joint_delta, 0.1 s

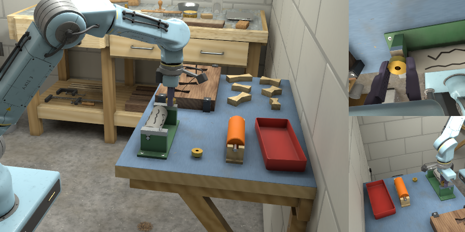R joints -7 31 38 85 -44 84 -160, 513 279 88, -1 0 -100, 5 -100 0, 27. Torso joints 370. Camera 683 -867 571, -12 90 -42, 99 15 3

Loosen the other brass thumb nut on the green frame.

R505498502502507494503511
